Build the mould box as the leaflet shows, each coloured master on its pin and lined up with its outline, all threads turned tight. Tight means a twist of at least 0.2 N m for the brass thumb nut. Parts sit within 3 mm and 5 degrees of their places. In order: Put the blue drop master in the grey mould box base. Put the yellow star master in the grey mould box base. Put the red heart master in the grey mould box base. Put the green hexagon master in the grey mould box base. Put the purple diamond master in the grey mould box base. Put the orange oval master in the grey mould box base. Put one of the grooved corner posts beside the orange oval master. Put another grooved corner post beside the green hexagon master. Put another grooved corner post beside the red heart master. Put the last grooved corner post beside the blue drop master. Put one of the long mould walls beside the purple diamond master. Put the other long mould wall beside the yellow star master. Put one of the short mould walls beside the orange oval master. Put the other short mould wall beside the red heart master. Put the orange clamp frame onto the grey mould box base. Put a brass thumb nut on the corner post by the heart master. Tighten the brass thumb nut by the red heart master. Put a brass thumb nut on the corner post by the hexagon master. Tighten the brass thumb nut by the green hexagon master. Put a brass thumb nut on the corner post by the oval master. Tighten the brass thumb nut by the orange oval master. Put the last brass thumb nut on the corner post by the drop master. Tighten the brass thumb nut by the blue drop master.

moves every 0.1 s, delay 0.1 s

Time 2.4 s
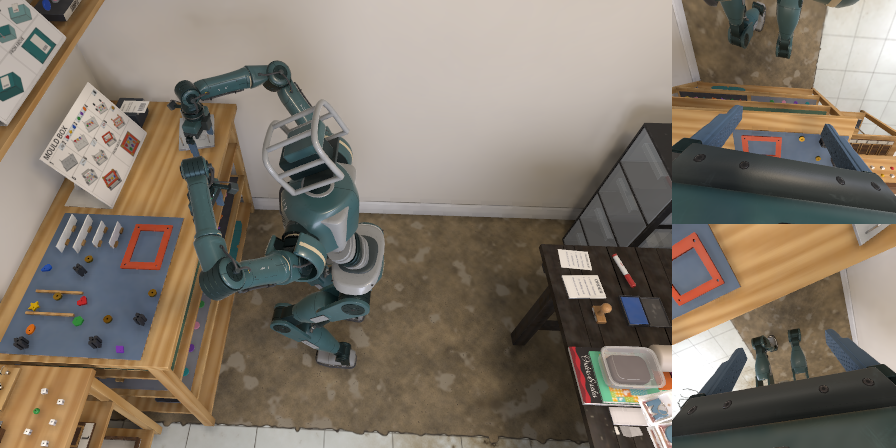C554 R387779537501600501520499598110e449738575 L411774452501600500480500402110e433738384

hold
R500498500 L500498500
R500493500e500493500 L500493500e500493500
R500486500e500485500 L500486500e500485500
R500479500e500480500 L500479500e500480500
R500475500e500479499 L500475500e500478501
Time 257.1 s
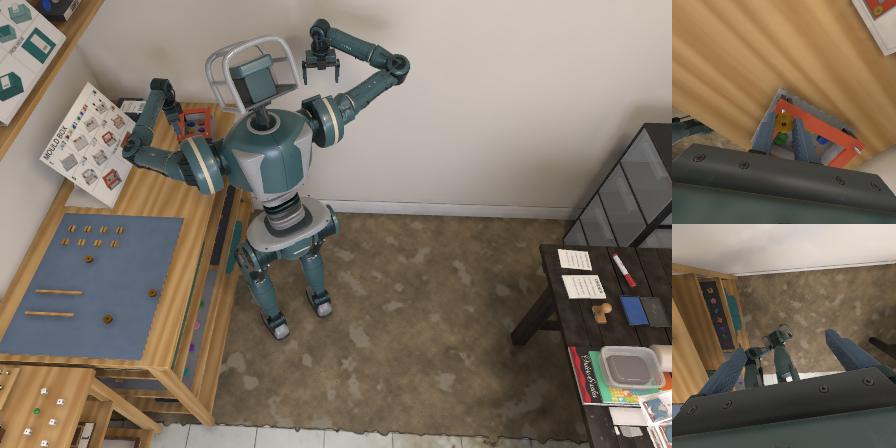C554 R485782625500600500599500512110e552747596 L337827605501600501455500589024e330784531

hold
hold
L499500500
hold
L500500500
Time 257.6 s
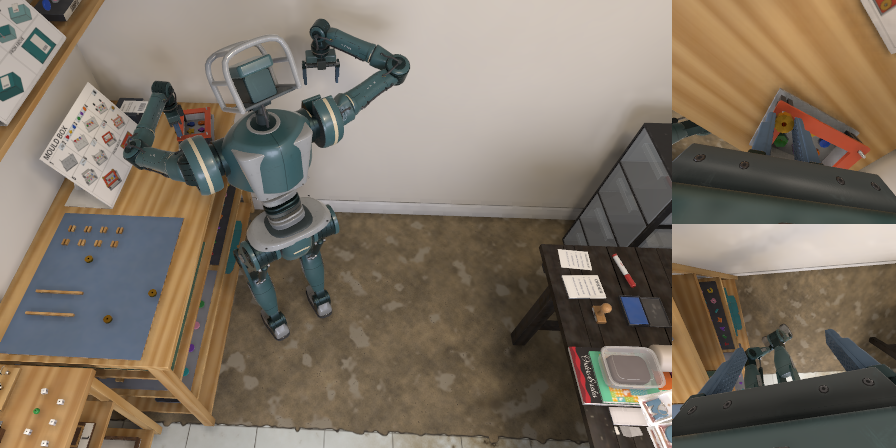C554 R485782625500600500599500512110e552747596 L337829605501600501455500589024e331785531

hold
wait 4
L500501500500497501500
L500502500499489501500
L501504500499486500500
L500505500500491500500
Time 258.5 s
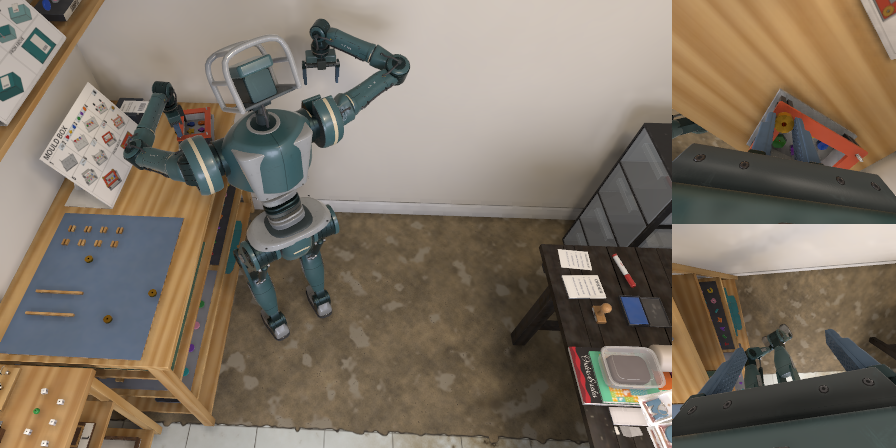C554 R485782625500600500599500512110e552747596 L337830605500600501449500586024e331785531

L500505500
L500505500
L500506500
L500506500
L500504500
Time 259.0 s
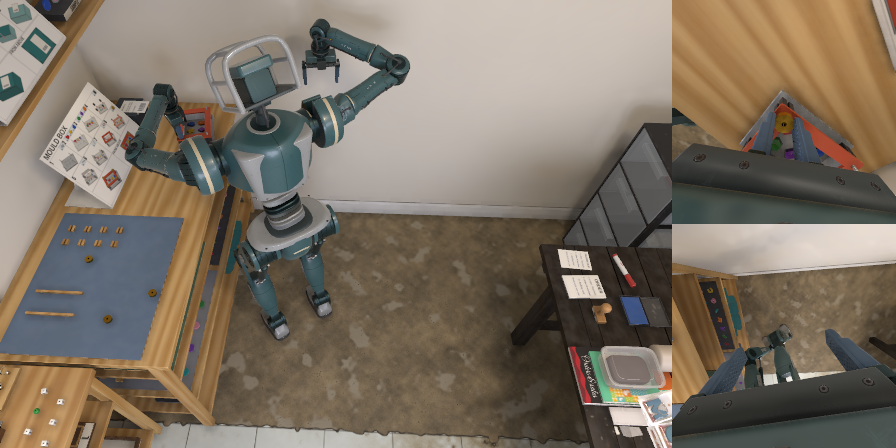C554 R485782625500600500599500512110e552747596 L337833605501600501442500581024e332787531

L500500500
hold
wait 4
L500500500500523500508
L500500500500546500500
L500500500500553500500
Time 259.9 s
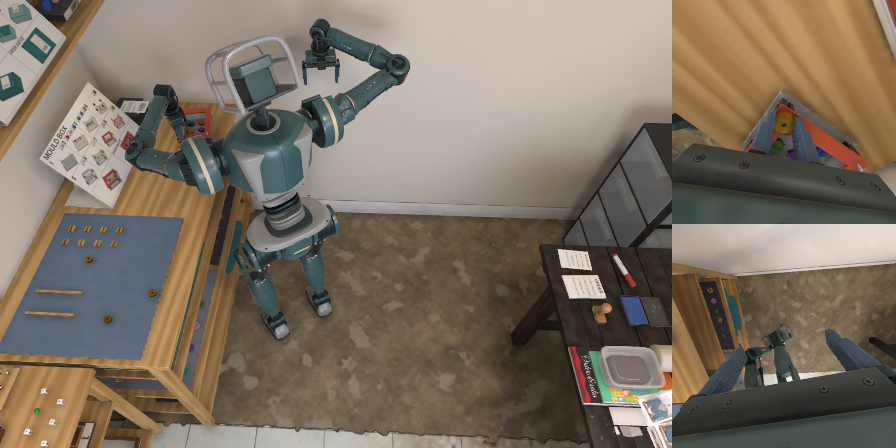C554 R485782625500600500599500512110e552747596 L337833605500600501454500589024e331786531

L499500500500553500500
L499500500500553500500
L499499500500553500500
L499499501500553500500
L499499501500553500500
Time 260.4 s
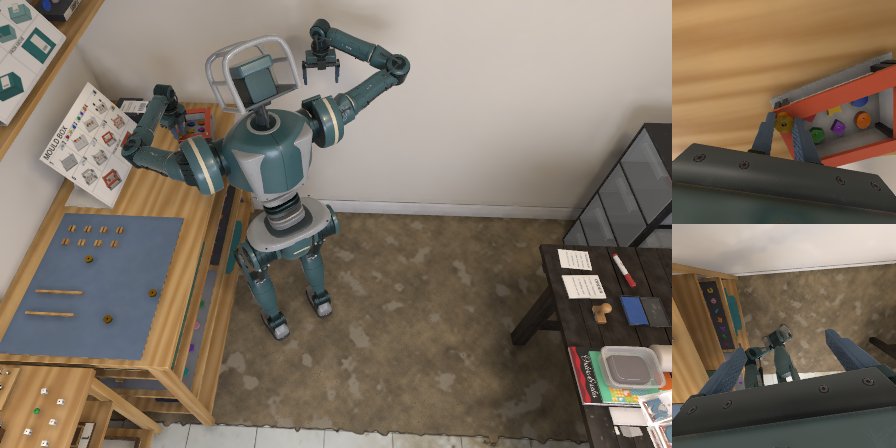C554 R485782625500600500599500512110e552747596 L337833605501600500551499586025e330783530

L499499501501553500500
L499499501501554501500
L499499501500554501500
L499499501500551500500
L500499501500538500500
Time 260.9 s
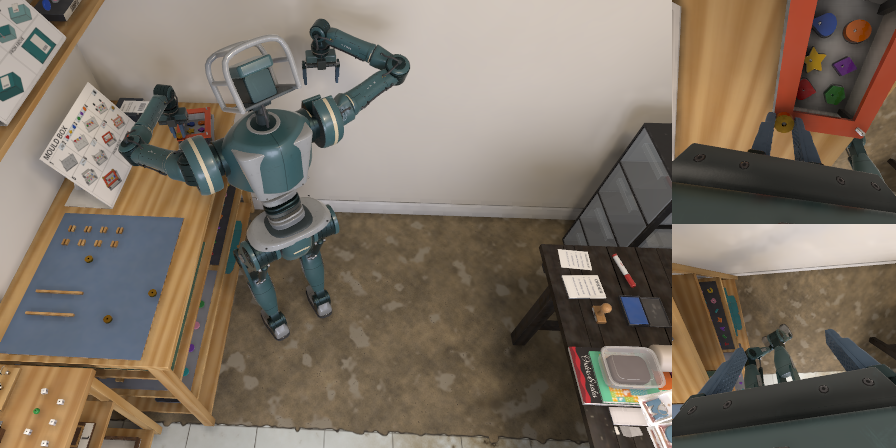C554 R485782625500600500599500512110e552747596 L337833605500600500600500501025e329780530

L500499501501525500500
L500499501501519500500
L500499501500517500500
L500499501500517500500
L500499501500520500500
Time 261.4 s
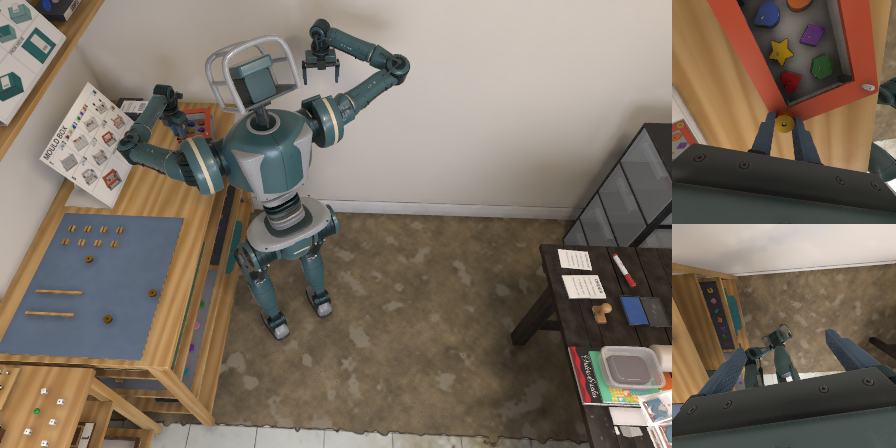C554 R485782625500600500599500512110e552747596 L337834605501600500587500451025e328778530

L500499501500533500500
L500499501500546500500
L500499501500552500500
L500499501500553500500
L500499501500553500500
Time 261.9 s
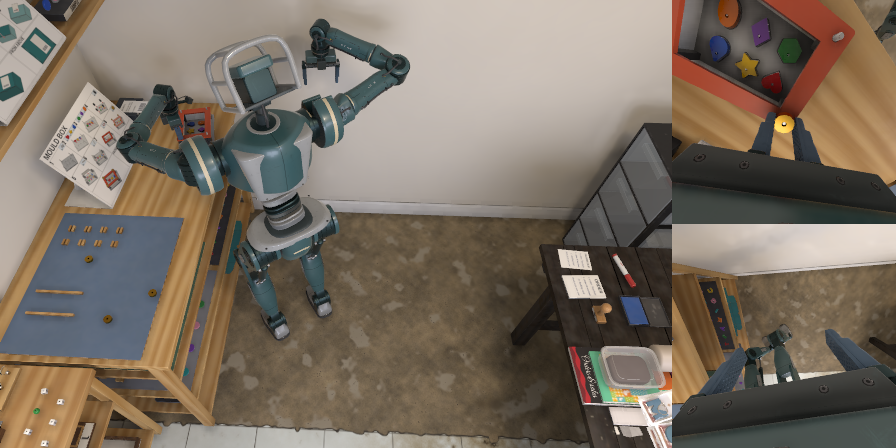C554 R485782625500600500599500512110e552747596 L337834605500600500536500407025e328777531

L500499501500554500500
L500499501500554500500
L500498500500553500500
L500498500500553500500
L500498500500551500500
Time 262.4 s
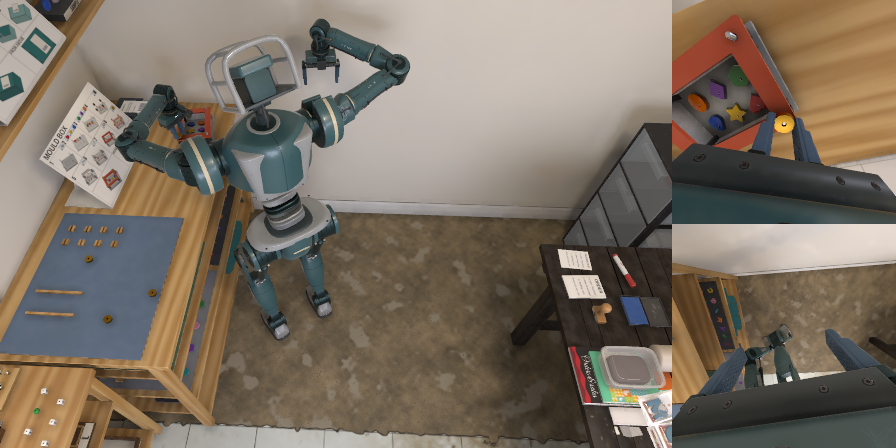C554 R485782625500600500599500512110e552747596 L337834605501600501439501421025e327775531

L500498500500539500500
L500498500500525500500
L499498500500519500500
L499498500500518501500
L499498500500517501500
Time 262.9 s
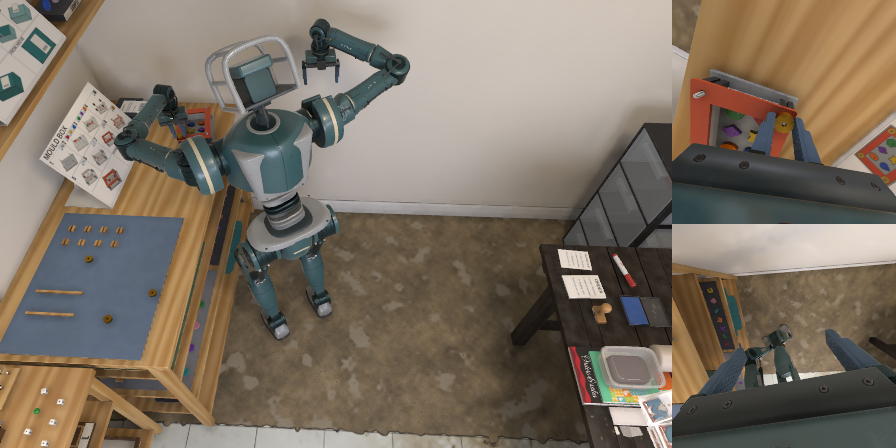C554 R485782625500600500599500512110e552747596 L337834605501600501403501475025e327774531

L499498500500516500510
L499498500500509500506
L500500499500498500500
L500501499500476500500
L500501500500455500500
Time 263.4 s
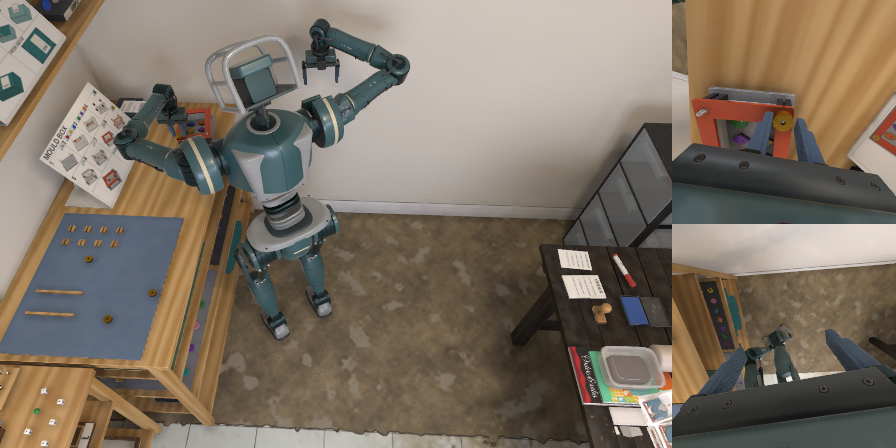C554 R485782625500600500599500512110e552747596 L337833605501600501400501494031e327773531

L501501500500447500500
L501501500500446500500
L500500500500446500500
L500500500500446500500
L500500500500445500500
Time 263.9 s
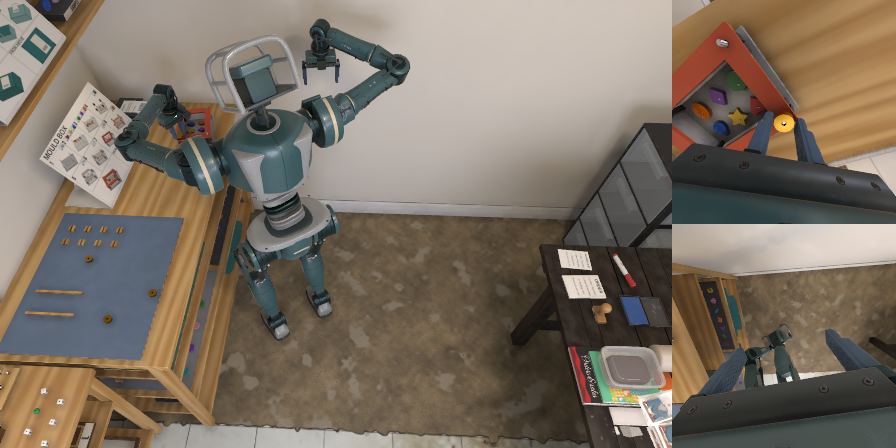C554 R485782625500600500599500512110e552747596 L337833605500600501447501415031e327775531

L500500499500445500500
L500500500500446499500
L500500500501446500500
L500500500500446500500
L500500500500445500500
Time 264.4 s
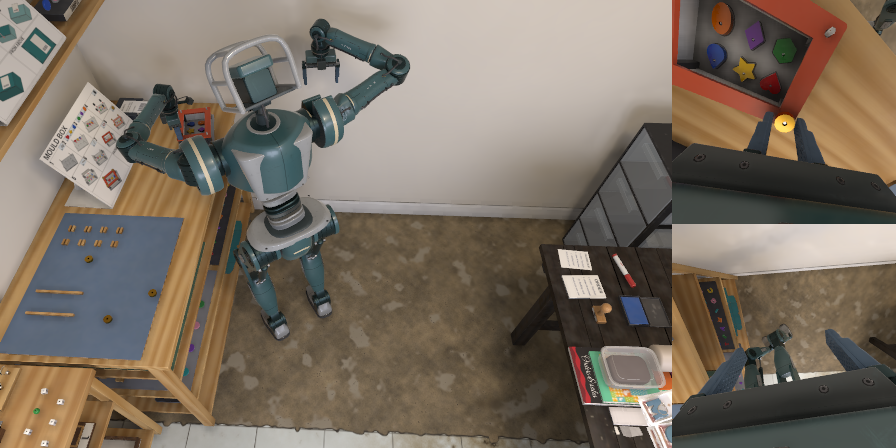C554 R485782625500600500599500512110e552747596 L337833605500600500546500411031e328777531

L500501500500445500500
L500500500500446500500
L500500500500446500500
L500500500500446500500e502508499
L500500500500446500500
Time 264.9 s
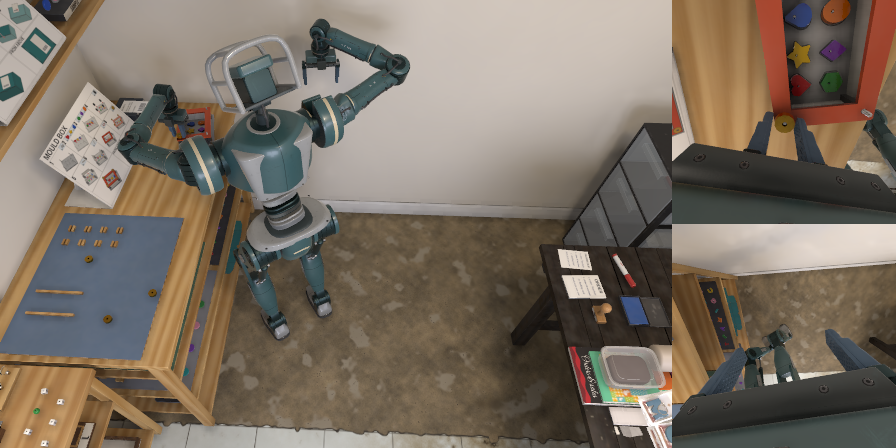C554 R485782625500600500599500512110e552747596 L337833605501600500600499495031e329779531

L500500500500445501500
L501500500500445500500
L501500500500446500500
L500500500500446500500
L500500500500446500500
